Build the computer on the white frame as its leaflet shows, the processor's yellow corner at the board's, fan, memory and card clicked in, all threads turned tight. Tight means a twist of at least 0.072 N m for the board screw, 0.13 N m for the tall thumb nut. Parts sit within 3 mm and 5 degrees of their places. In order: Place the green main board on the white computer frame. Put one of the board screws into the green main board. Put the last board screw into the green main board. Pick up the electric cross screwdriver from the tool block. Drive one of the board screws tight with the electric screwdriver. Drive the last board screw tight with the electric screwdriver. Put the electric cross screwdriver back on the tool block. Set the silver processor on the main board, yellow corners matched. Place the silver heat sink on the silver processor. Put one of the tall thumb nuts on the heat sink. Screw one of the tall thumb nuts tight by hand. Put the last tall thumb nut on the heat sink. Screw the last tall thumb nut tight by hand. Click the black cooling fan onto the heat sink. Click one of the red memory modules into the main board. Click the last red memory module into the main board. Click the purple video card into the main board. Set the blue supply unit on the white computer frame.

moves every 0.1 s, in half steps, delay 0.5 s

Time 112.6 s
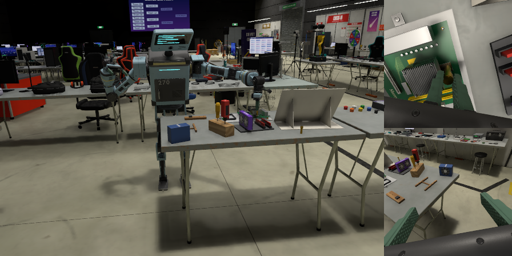C518 R363563794560536428429482432110e321614863 L620632772500600500444500417016e583572840

L500500500501608498500
L500500500501608498500
L500500500500610500500
L500500500502610501500
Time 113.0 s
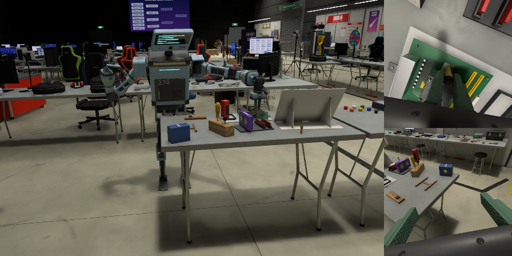C518 R363563794560536428429482432110e321614863 L620632772500600500400500496016e583572840

L500500500500610500500
L500500500500610500500
L500500500500610500500
L498500499500610500500
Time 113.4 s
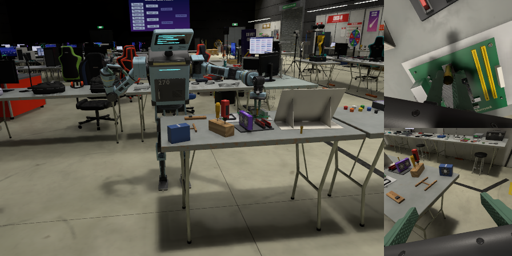C518 R363563794560536428429482432110e321614863 L620632772500600500422500562016e583572840

L498500499501610498500
L500500500501610498500
L499500502500610500500e503492499
L499500502502586501500
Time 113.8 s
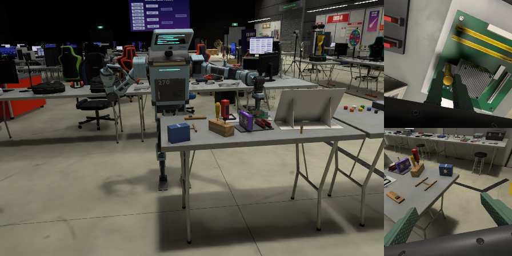C518 R363563794560536428429482432110e321614863 L620632772500600500493500600016e583572840

L499500502502540501500
L499500502500510500500
hold
hold
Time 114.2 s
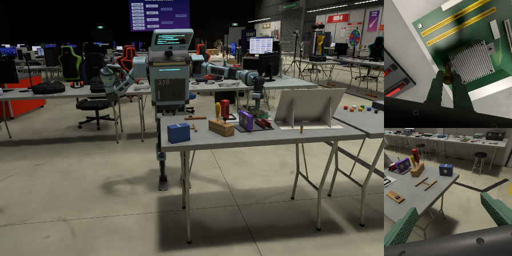C518 R363563794560536428429482432110e321614863 L620632772500600500569500572016e583571840

L499500502500498500510
L499500502500498500508
hold
hold
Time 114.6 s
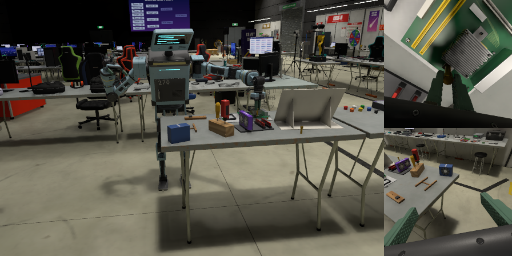C518 R363563794560536428429482432110e321614863 L620632772500600500581500558016e583571840

L501500498500476500500
L501500498500432500500
L500500500500402500500
L500500500500392500500
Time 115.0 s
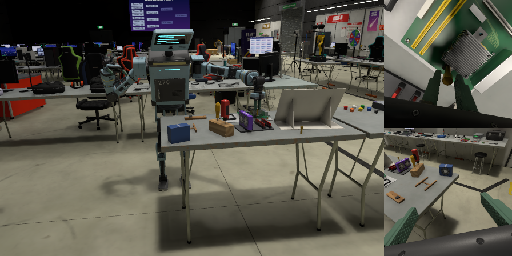C518 R363563794560536428429482432110e321614863 L620632772500600500581500559024e583571840

L500500500500390500500
L500500500500390500500
L500500500500390500500
L500500500500390500500
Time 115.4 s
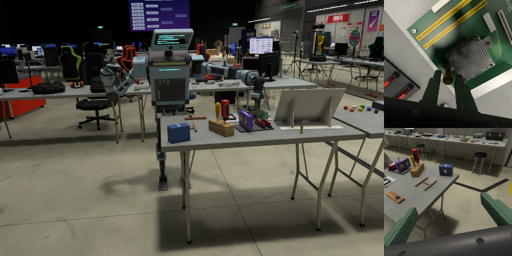C518 R363563794560536428429482432110e321614863 L620632772500600500540500592024e583571840

L500500500500390500500
L500500500500390500500
L500500500498392499500
L500500500498390499500
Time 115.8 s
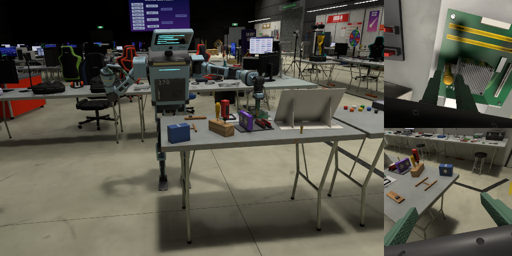C518 R363563794560536428429482432110e321614863 L620632772500600501459500591024e583571839

L500500500500390500500
L500500500500390500500
L500500500500392500500
L500500500500392500500
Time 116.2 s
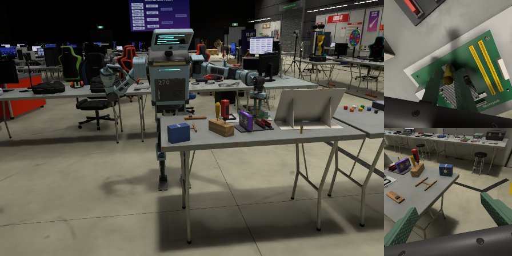C518 R363563794560536428429482432110e321614863 L620632772500600501409500541024e583572839

L500500500500390500500
L500500500498390499500
L500500500498390499500e505496504
L500500500500390500500
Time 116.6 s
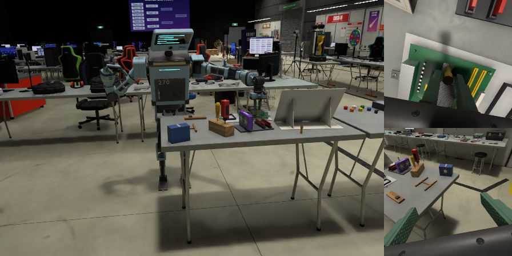C518 R363563794560536428429482432110e321614863 L620632772500600501413500451024e583572839

L500500500500390500500
L500500500500392500500
L500500500500390500500
L498500499500390500500
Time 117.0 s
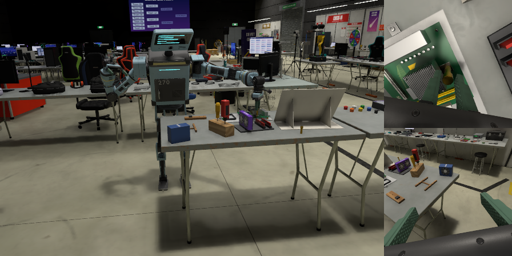C518 R363563794560536428429482432110e321614863 L620632772500600500467500405024e583572840

L500500500500390500500
L500500500500392500500
L500500500500392500500
L500500500500390500500
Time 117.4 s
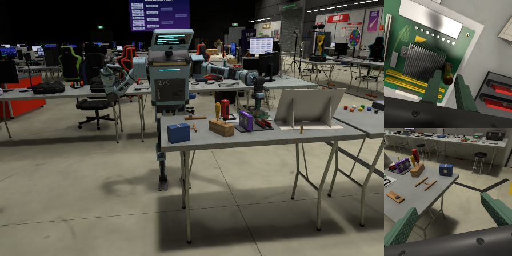C518 R363563794560536428429482432110e321614863 L620632772500600500557500418024e583572840

L500500500500416500500
L500500500500460500500
hold
hold
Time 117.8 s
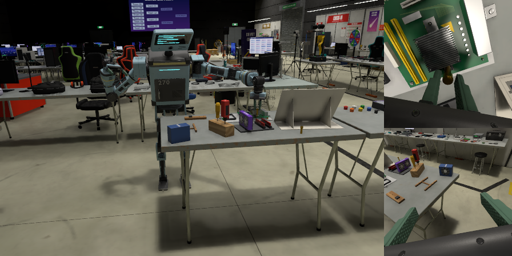C518 R363563794560536428429482432110e321614863 L620632772500600501599500486024e583573839

L500500500498500499475
hold
hold
hold
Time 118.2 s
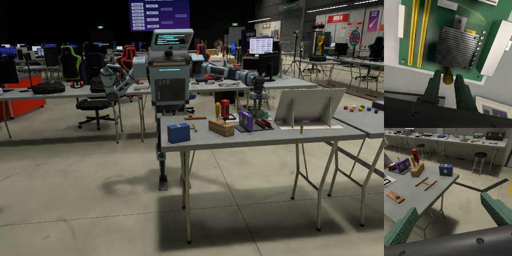C518 R363563794560536428429482432110e321614863 L620632772500600501599500514024e583573839

L499500502500508500500
L499500502502546501500
L499500502502588501500
L499500502502606501500
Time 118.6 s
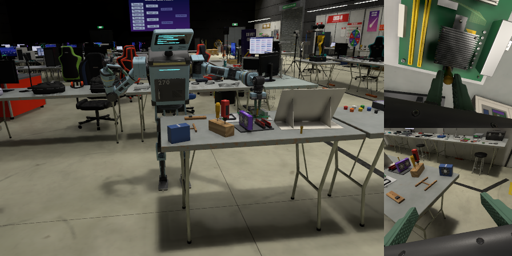C518 R363563794560536428429482432110e321614863 L620632772501600500599499514016e583573840

L499500502500610500500
L500500500500610500500
L502500501502608501500
L502500501500608500500
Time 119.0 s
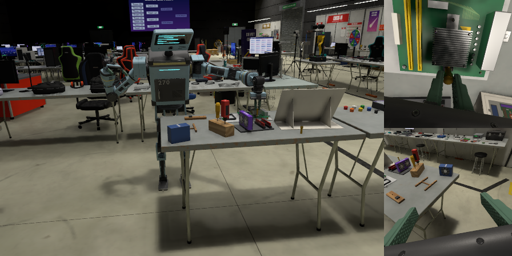C518 R363563794560536428429482432110e321614863 L620632772500600500598500480016e583573840

L502500501501610498500
L502500501501610498500
L502500501500608500500
L502500501500608500500
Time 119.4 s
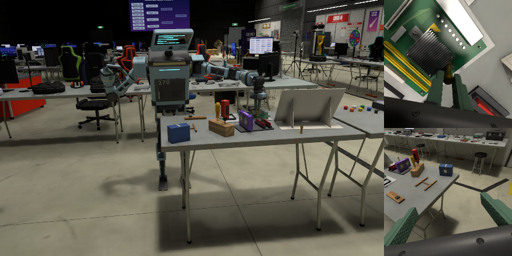C518 R363563794560536428429482432110e321614863 L620632772500600500552500415016e583573839

L502500501500610500500
L500500500500610500500
L501500498500610500500
L501500498500610500500
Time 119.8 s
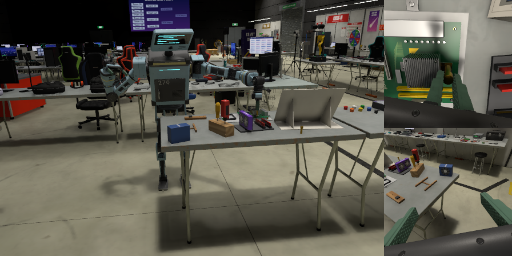C518 R363563794560536428429482432110e321614863 L620632772500600500472500404016e583573840

L501500498500610500500
L500500500500610500500
L500500500500610500500e502492501
L500500500500610500500
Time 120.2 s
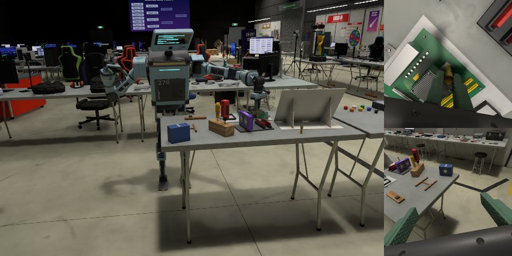C518 R363563794560536428429482432110e321614863 L620632772500600501406500465016e583573839

L500500500500610500500
L498500499500610500500
L498500499500610500500
L498500499500608500500
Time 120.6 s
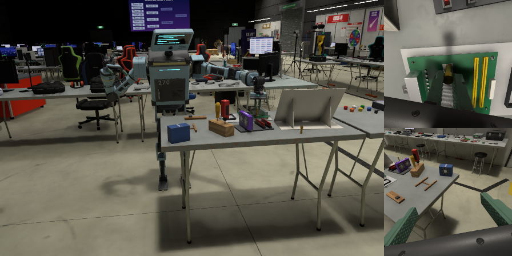C518 R363563794560536428429482432110e321614863 L620632772500600501411500545016e583572839

L498500499500608500500
L498500499500610500500
L498500499500610500500
L497500501500610500500
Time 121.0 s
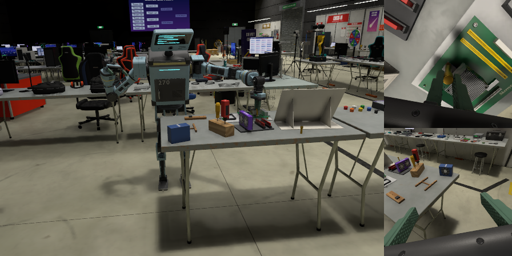C518 R363563794560536428429482432110e321614863 L620632772500600500473500596016e583571840

L497500501500602500500
L499500502500564500500
hold
hold
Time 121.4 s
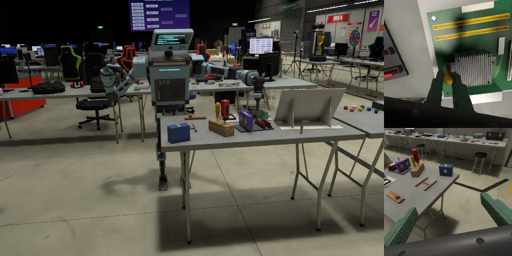C518 R363563794560536428429482432110e321614863 L620632772500600500553500585016e583571840

L499500502502500501500
hold
hold
L499500502500498500510
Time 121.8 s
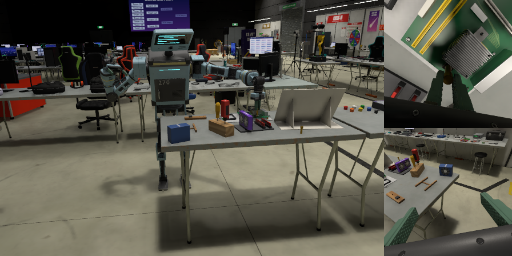C518 R363563794560536428429482432110e321614863 L620632772500600500581500558016e583571840

L499500502500500500509
hold
hold
L500500500500492500500
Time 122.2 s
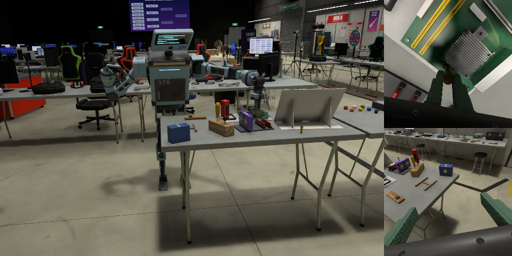C518 R363563794560536428429482432110e321614863 L620632772500600500581500558016e583571840

L500500500500452500500
L500500500500412500500
L500500500500394500500
L500500500500390500500
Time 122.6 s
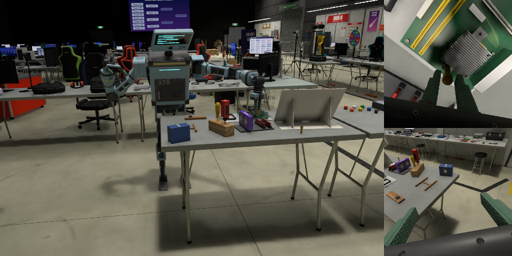C518 R363563794560536428429482432110e321614863 L620632772500600500581500559025e583571840

L500500500500390500500
L498500499500392500500
L500500500500392500500
L501500498498390499500
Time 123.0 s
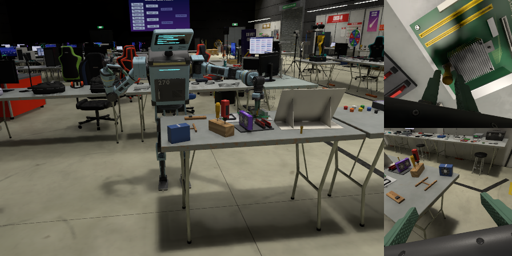C518 R363563794560536428429482432110e321614863 L620632772500600500529500596025e583572840

L501500498498390499500
L500500500500390500500e499494502
L500500500500390500500
L500500500500390500500
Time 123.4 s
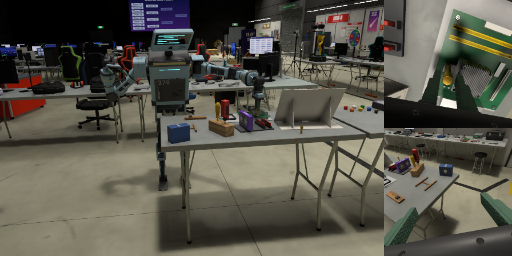C518 R363563794560536428429482432110e321614863 L620632772500600501450499586025e583572839

L500502500500392500500
L500500500500392500500
L500500500498390499500
L500500500498390499500
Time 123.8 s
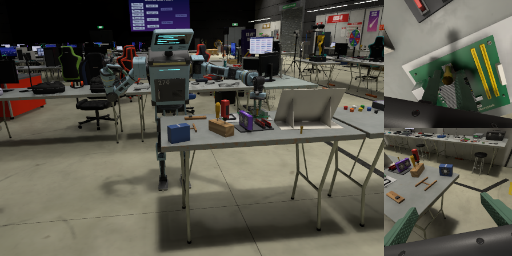C518 R363563794560536428429482432110e321614863 L620632772500600501405500531025e583571839

L500500500500390500500
L500500500500392500500
L500500500500390500500
L500498500500390500500
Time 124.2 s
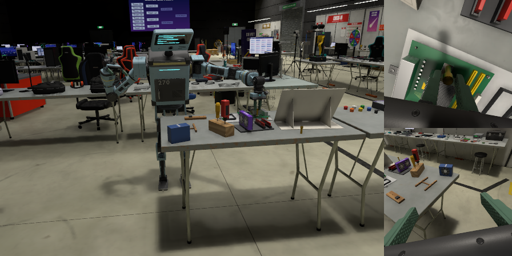C518 R363563794560536428429482432110e321614863 L620632772500600500413500451025e583572840

L500500500500390500500
L500500500500390500500
L500500500500392500500
L500500500500390500500
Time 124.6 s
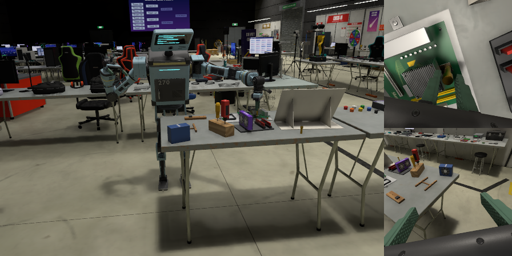C518 R363563794560536428429482432110e321614863 L620632772500600500488500401025e583572840

L500500500500390500500
L500500500500390500500
L500500500500390500500
L500500500498398499500
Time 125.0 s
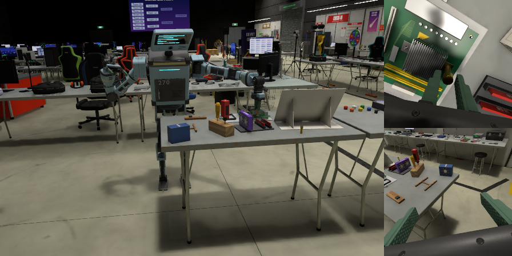C518 R363563794560536428429482432110e321614863 L620632772500600501564500424025e583573839

L500500500498436499500
L501500503
Le503494499
hold
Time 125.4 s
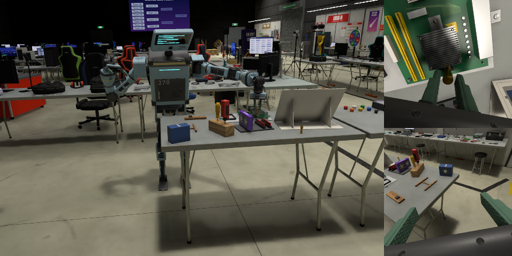C518 R363563794560536428429482432110e321614863 L620632772500600501600500496025e583573839

hold
L500500500500500500475
hold
hold
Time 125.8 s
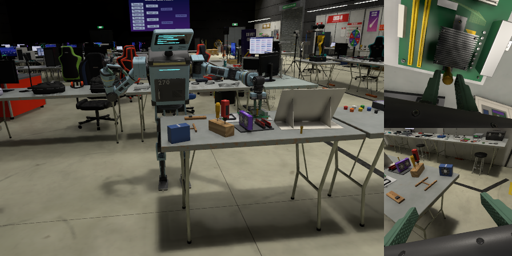C518 R363563794560536428429482432110e321614863 L620632772500600500599500514025e583573840

hold
L500500500500508500500
L500500500500546500500
L500500500500586500500
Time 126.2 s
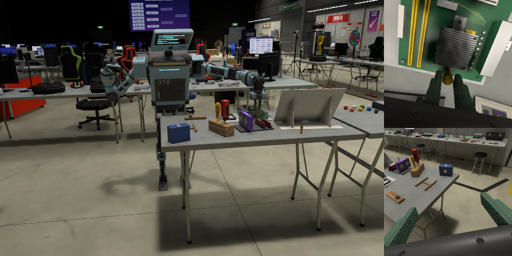C518 R363563794560536428429482432110e321614863 L620632772500600500599500514017e583573840

L500500500500604500500
L500500500500608500500
L500500500502610501500
L500500500502610501500
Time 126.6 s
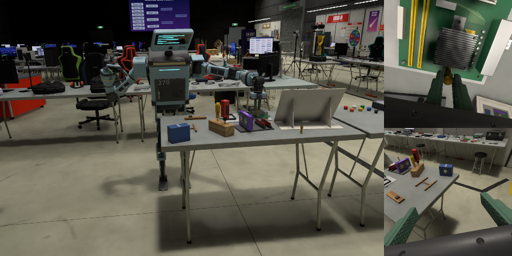C518 R363563794560536428429482432110e321614863 L620632772500600500600500490016e583573840

L500500500500610500500
L500500500500610500500
L500500500500610500500
L500500500500610500500
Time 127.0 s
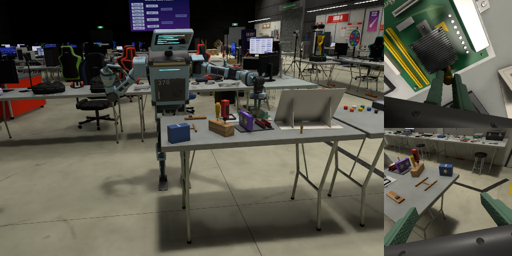C518 R363563794560536428429482432110e321614863 L620632772500600500569500427016e583573840

L500500500500610500500
L500500500500608500500
L500500500500608500500
L500500500500610500500
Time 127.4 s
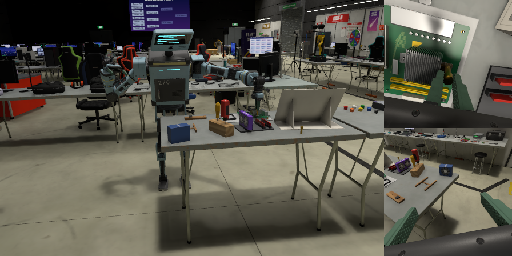C518 R363563794560536428429482432110e321614863 L620632772500600500492500400016e583572839

L500500500500610500500
L500500500500610500500
L500500500500610500500
L500500500500608500500
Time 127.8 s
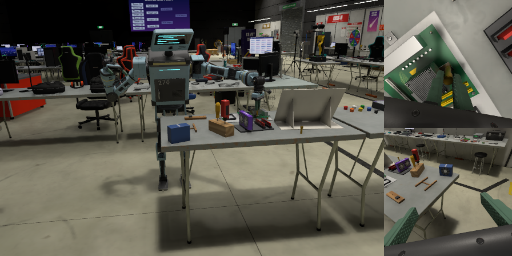C518 R363563794560536428429482432110e321614863 L620632772500600500415500447016e583572839

L500500500500610500500
L500500500500610500500
L500500500500610500500
L500500500500610500500
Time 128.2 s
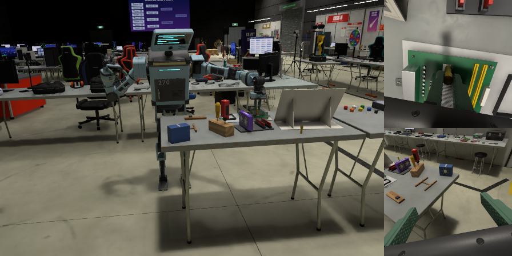C518 R363563794560536428429482432110e321614863 L620632772500600500404500526016e583572839

L500500500500610500500
L500500500500610500500
L500500500500608500500
L500500500500610500500
